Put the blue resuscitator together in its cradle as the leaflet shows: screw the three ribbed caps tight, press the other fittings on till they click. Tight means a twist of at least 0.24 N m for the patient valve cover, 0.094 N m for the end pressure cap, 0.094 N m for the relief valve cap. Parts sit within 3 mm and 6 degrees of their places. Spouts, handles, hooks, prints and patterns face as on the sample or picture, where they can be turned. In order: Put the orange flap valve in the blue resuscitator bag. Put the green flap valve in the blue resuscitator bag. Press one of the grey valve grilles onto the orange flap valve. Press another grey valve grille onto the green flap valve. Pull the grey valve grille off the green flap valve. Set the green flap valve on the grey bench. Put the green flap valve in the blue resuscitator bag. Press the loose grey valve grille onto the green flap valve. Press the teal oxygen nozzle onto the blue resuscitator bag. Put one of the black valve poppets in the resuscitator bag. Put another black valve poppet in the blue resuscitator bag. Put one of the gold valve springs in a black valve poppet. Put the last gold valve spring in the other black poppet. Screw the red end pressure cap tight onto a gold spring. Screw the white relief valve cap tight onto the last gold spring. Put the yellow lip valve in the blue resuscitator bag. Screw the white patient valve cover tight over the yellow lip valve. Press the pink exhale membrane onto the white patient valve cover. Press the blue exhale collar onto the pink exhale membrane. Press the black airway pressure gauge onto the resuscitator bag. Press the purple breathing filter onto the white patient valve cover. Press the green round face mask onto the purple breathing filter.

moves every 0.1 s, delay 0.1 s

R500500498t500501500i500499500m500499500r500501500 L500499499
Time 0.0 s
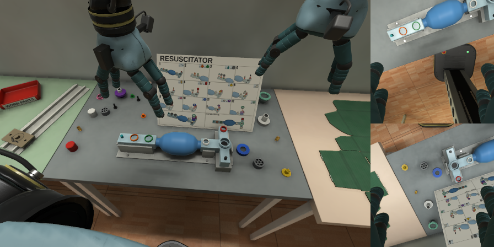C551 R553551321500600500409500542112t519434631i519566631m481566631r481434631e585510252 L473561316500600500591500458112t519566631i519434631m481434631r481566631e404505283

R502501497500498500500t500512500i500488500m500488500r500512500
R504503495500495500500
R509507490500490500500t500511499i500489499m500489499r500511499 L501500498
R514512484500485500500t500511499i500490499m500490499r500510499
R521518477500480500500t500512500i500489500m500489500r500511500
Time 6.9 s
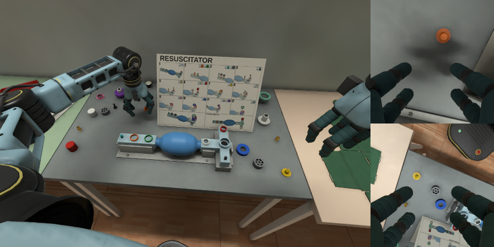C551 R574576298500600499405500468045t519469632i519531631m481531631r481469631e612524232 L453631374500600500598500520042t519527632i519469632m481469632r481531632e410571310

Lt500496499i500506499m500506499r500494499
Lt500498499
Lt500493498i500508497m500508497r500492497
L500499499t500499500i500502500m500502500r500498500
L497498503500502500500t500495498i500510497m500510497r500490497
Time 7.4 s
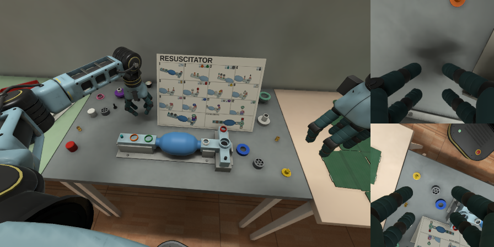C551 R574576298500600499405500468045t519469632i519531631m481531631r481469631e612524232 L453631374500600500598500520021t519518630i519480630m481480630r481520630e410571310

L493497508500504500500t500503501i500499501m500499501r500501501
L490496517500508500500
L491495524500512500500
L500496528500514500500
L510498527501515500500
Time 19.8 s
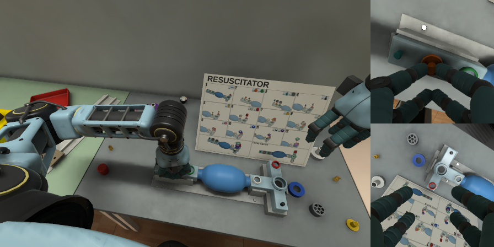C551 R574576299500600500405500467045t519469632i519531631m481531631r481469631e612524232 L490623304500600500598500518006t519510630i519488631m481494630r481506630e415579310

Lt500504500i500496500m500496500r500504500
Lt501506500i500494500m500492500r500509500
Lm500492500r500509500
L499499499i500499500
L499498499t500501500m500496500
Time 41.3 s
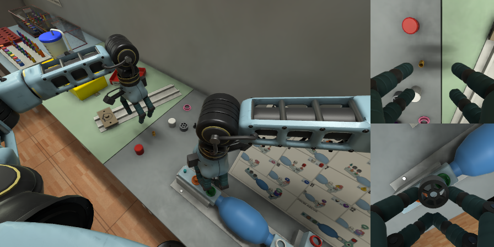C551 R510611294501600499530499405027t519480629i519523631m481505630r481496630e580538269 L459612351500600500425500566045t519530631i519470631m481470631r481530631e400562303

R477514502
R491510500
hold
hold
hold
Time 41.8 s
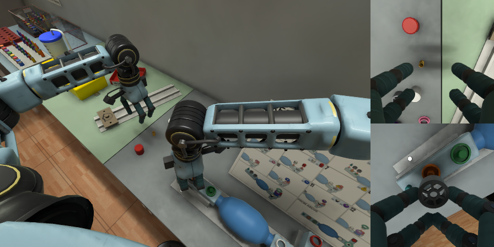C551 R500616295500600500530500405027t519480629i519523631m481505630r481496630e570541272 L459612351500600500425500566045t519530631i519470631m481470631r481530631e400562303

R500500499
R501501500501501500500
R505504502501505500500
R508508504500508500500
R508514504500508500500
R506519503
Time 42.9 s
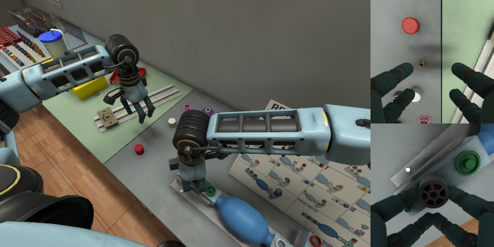C551 R503624297500600500521500402027t519480629i519523631m481505630r481496630e571545273 L459612351500600500425500566045t519530631i519470631m481470631r481530631e400562303

R500512499
R501514499t500531484i500454470
R501516499
hold
hold
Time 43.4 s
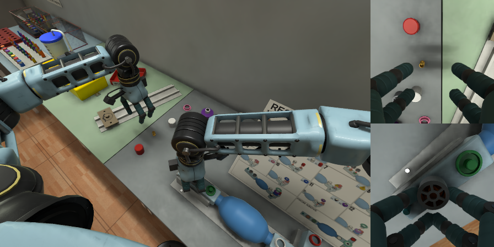C551 R502625298501600500521500402027t519480629i519523630m481505630r481496630e570546274 L459612352500600500425500566045t519530631i519470631m481470631r481530631e400562304

hold
R501510499
R501506499t500524490i500463481m500468476r500532475
R501505499t500508498i500486496m500488494r500512494
R501503499500499502500t500499500i500501500m500501500r500499500
R501502498t500497500i500502500m500503500r500497500
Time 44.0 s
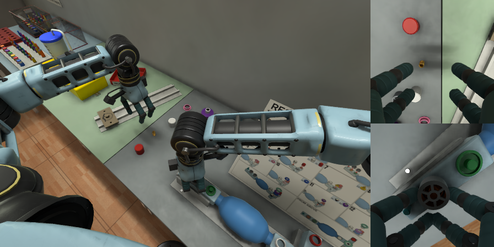C551 R503625298502600500521500402028t519480629i519524629m481506630r481496630e570546274 L459612352500600500425500566045t519530631i519470631m481470631r481530631e400562304

R501500498500500502500t500495500i500504500m500505499r500496499
Rt500488501i500510501m500520500r500479500
Rt500487502i500511502m500520501r500479501
Rt500495502i500505501r500480501
Rt500503501i500498501r500486501
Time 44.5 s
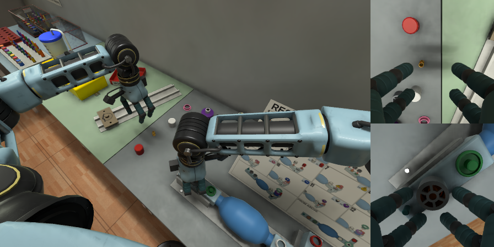C551 R503625297500600500521500402049t519468630i519533630m481521631r481481630e571546273 L459612351500600500425500566045t519530631i519470631m481470631r481530631e400562303

R500500499i500495500m500504500r500493500
R500499499t500503500i500495500m500497500r500503500 L501500499500501500500
R500493499t500510498i500484497m500485496r500517496e498494500 L505501499500508500500
R501486499t500516496i500476493m500475492r500526492 L511503500500517500500
R504476498t500498501i500502501m500506501r500495501 L522506501500531500500
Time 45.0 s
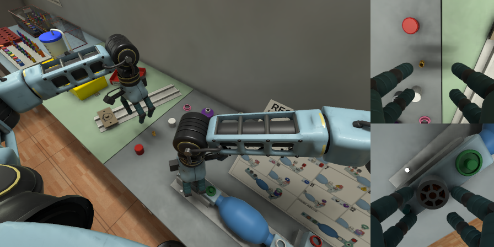C551 R502625297500600500521500402039t519472631i519527630m481524630r481475630e571545273 L460612351500600500427500568045t519530631i519470631m481470631r481530631e400562304

R511470496i500507501m500514503 L533509502500543500500
R525469493t500492502i500508502r500484504 L543513503500551500500
R540471488t500506500i500496500m500498501r500503501 L549515503501554500500
R552475484t500512499i500489500m500492500 L552517504501555499500
R559478482t500505499i500493499m500494499r500507499 L552518503501556499500
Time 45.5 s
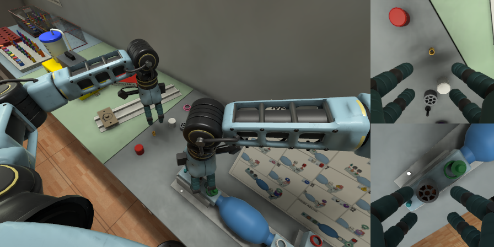C551 R509614296500600500521500402041t519471632i519529631m481527631r481473631e579538269 L473617353500600499478501598045t519530631i519470631m481470631r481530631e410567310

R561481481t500514495i500477492m500478492r500523492 L551520503501556499500
R562483481t500502499i500496499m500497499r500503499 L549521504501556500500
R563484481t500513495i500481492m500482493r500518492 L542524503501555500500
R564486481t500498503i500506504m500506504r500493504 L534524502501552500500
R564487481t500505499i500491497m500491497r500509497e542498446 L522520501501542499500
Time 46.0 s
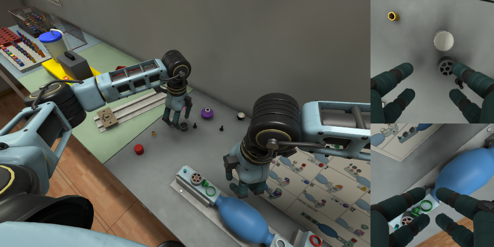C551 R534605289499600501521501402009t519486628i519511628m481511627r481490627e601534254 L494625355500600499557501582045t519530631i519470631m481470631r481530631e427573317

R563488480500500499500t500494503i500510504m500509504r500490504e537500443 L512515500501531499500
R563490480r500492503 L504509499501518499500
R563492480i500509503
R560496482
R554500484
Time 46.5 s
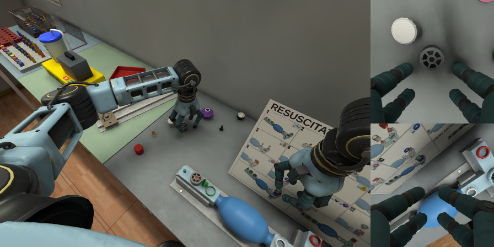C551 R561600281499600501521501402016t519483631i519515630m481515630r481485631e617535229 L500632355500600500586500550045t519530631i519470631m481470631r481530631e432574318

R540505488
R526509491
R512508495
hold
R501501499
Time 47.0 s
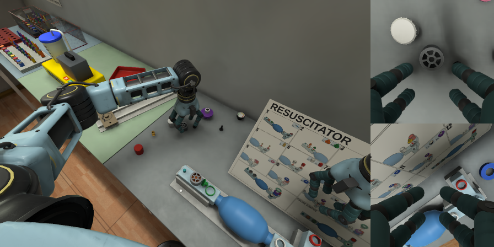C551 R577602277499600501521501402018t519483631i519517631m481517631r481483631e621540214 L499632356500600500586500550045t519530631i519470631m481470631r481530631e432574318

hold
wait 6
L498499500
L497499500
hold
hold
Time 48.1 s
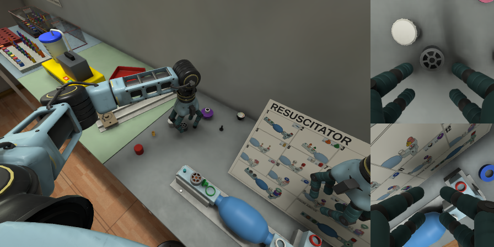C551 R577602276500600500521501402018t519483631i519517631m481517631r481483631e622540214 L499632356500600500586500550045t519530631i519470631m481470631r481530631e432574318

hold
L500504499
L500509499
L500516499
L500520499
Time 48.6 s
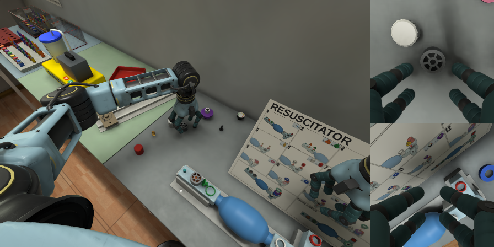C551 R577602276500600500521501402018t519483631i519517631m481517631r481483631e622540214 L499634356500600500586500550045t519530631i519470631m481470631r481530631e432574318

L500518499500500500500
L500514499t500494500i500505500m500505500r500495500
L500508499
Lt500494500i500505500m500505500r500495500
Lt500494500i500505500m500505500r500495500
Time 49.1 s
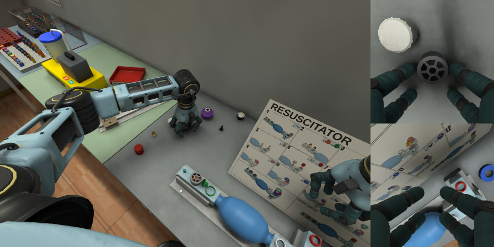C551 R577602276500600500521501402018t519483631i519517631m481517631r481483631e622540214 L499640356500600500586500551036t519525631i519473631m481473631r481527631e433577317

Lt500494500i500505500m500505500r500495500
Lt500499500i500500501m500505500r500495500
L499499500500499500500i500499500m500505500r500495500
Li500500499m500505500r500495500
L500499499500500500500m500505500r500495500
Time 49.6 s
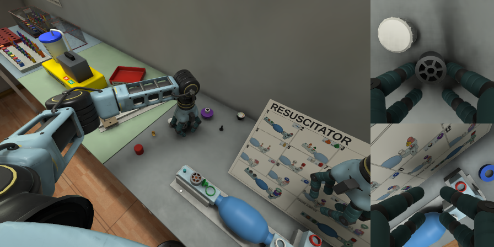C551 R577602276500600500521501402018t519483631i519517631m481517631r481483631e622540214 L499640356500600500586500551033t519523632i519474632m481480631r481520631e433577318

L500499499m500505500r500495500
Lm500505500r500495500
Lm500505500r500495500
Lm500505500r500495500
Li500500501m500505500r500495500
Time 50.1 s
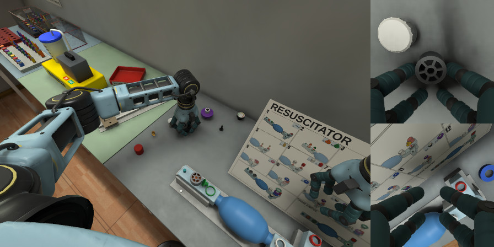C551 R577602276500600500521501402018t519483631i519517631m481517631r481483631e622540214 L499640356500600500586500551033t519523632i519474631m481487631r481513631e433577318

Lm500505500r500495500
Lm500505500r500495500
Lm500505500r500495500
Lt500486495i500521493m500517491r500483491
Lt500473488i500539481m500532476r500468476
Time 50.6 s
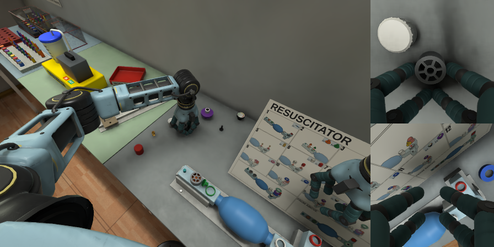C551 R577602276500600500521500402018t519483631i519517631m481517631r481483631e622540214 L499640356500600500586500551033t519522631i519474632m481493631r481507631e433577318

Lt500466480i500549468m500541461r500459461
Lt499467482i500548469m500540463r500460463
L499495499t499469483
L499489498
L496485494
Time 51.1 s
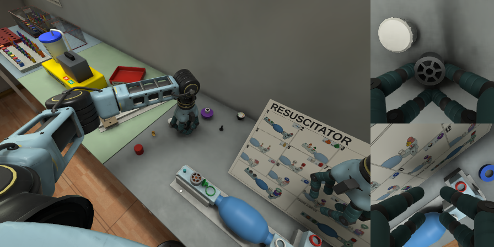C551 R577602276500600500521500402018t519483631i519517631m481517631r481483631e622540214 L499639356500600500586500551027t518519630i519476631m481496630r481505630e433577318

L493485488
L491489478
L494493469
L504499466
L514503469
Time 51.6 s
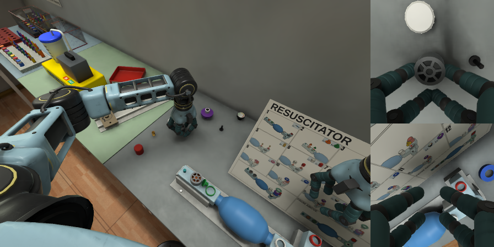C551 R577602276500600500521500402018t519483631i519517631m481517631r481483631e622540214 L497635348500600500586500551027t518519630i519476631m481496630r481505630e428575317

L517506478
L513508487
L507509494
L503510497
L501509499
